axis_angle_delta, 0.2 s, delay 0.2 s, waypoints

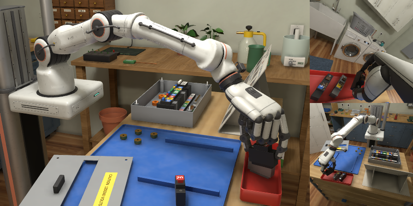R 926 -282 120, 11 -5 -99, 90 -42 12, 46, tips 21 20 177, 21 111 178, 9 64 89, -14 60 80, -31 60 72. Base. Camera 951 -1203 599, -32 87 -36, 94 34 -2

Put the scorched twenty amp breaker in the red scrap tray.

position: 0.1 0.0 -3.1; rotation: 0.07 -0.01 -1.00 2.6; gripper: 3.0; thumb: 0.2 3.6 -0.7; index: 0.4 -3.5 -0.7; middle: 0.0 0.0 0.0; ring: 0.0 0.0 0.0; little: 0.1 0.0 0.0
base: 0.0 0.0 0.0
